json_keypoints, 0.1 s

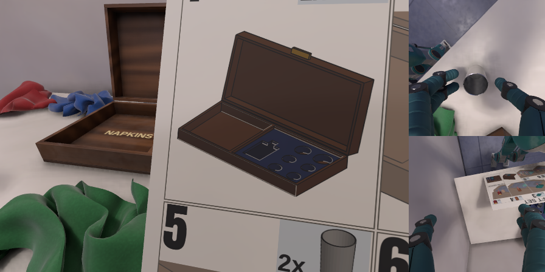R 310 -393 476, 0 0 -100, 0 100 0, 126, tips 0 -75 146, 12 74 147, -12 74 147. L 203 413 50, 0 0 -100, 61 79 0, 57, tips 0 38 146, 12 -37 147, -12 -37 146. Base. Head 17 29. Camera 195 27 205, 84 26 -48, 30 -96 0
{"right": {"points": [310.0, -393.2, 595.7, 310.1, -466.4, 475.8, 310.3, -320.3, 475.6], "thumb": [0.0, -74.9, 145.6], "index": [11.5, 73.6, 146.7], "middle": [-11.5, 73.6, 146.7]}, "left": {"points": [203.9, 413.0, 170.0, 227.0, 443.7, 49.9, 179.6, 382.6, 50.1], "thumb": [0.0, 37.8, 145.6], "index": [11.5, -36.7, 146.6], "middle": [-11.5, -36.5, 146.2]}, "base": [0.0, 0.0, 0.000], "head": [0.301, 0.498]}

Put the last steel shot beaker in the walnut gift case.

{"right": {"points": [310.1, -393.2, 595.6, 310.2, -466.4, 475.7, 310.4, -320.3, 475.5]}, "left": {"points": [203.8, 413.0, 170.2, 221.6, 436.8, 50.1, 184.9, 389.6, 50.3], "thumb": [0.0, 27.3, 145.6], "index": [11.5, -26.7, 146.6], "middle": [-11.5, -26.5, 146.2]}, "head": [0.299, 0.497]}
